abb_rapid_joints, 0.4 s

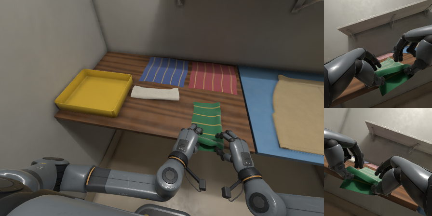R joints 51 82 -116 127 -68 -66 155, 418 -151 28, 60 38 -71, 76 0 65, 31, tips 17 21 124, 25 69 125, 6 69 125, -13 40 66. L joints 19 35 -80 116 -57 -66 111, 421 -68 30, 58 -38 -72, -78 -2 -62, 31, tips 17 -21 124, 25 -69 125, 6 -68 125, -13 -41 67. Torso joints 597. Base. Head 11 50. Camera 125 15 547, 62 13 -77, 20 -98 0
T_ROB_R: MoveAbsJ [50.9,82.1,-116.1,127.4,-68.3,-66.2,155.5], vmax, fine, tool0;
T_ROB_R: g_MoveTo 31.2;
T_ROB_R: Set_thumb [17.2,21.1,123.8];
T_ROB_R: Set_index [25.5,68.7,124.6];
T_ROB_R: Set_middle [5.6,68.9,124.5];
T_ROB_R: Set_ring [-13.1,39.9,66.5];
T_ROB_L: MoveAbsJ [19.1,34.6,-80.3,115.5,-56.6,-66.3,110.6], vmax, fine, tool0;
T_ROB_L: g_MoveTo 30.7;
T_ROB_L: Set_thumb [17.0,-21.3,123.7];
T_ROB_L: Set_index [25.5,-68.6,124.6];
T_ROB_L: Set_middle [5.6,-68.4,124.9];
T_ROB_L: Set_ring [-13.1,-40.6,67.0];
Set_torso [597.0];
Set_base [0.0,0.0,0.0];
Set_head [11.4,50.4];

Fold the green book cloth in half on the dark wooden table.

T_ROB_R: MoveAbsJ [50.4,82.2,-116.3,127.7,-68.8,-66.7,155.4], vmax, fine, tool0;
T_ROB_R: g_MoveTo 16.9;
T_ROB_R: Set_thumb [17.2,29.1,123.8];
T_ROB_R: Set_index [25.2,60.9,124.6];
T_ROB_R: Set_middle [5.6,60.9,124.5];
T_ROB_R: Set_ring [-13.2,39.9,66.5];
T_ROB_L: MoveAbsJ [19.4,34.7,-81.2,115.7,-56.9,-67.1,111.1], vmax, fine, tool0;
T_ROB_L: g_MoveTo 16.5;
T_ROB_L: Set_thumb [17.0,-28.6,123.7];
T_ROB_L: Set_index [25.3,-61.1,124.7];
T_ROB_L: Set_middle [5.6,-60.7,124.9];
T_ROB_L: Set_ring [-13.1,-40.6,67.3];
Set_base [-0.1,0.0,0.0];
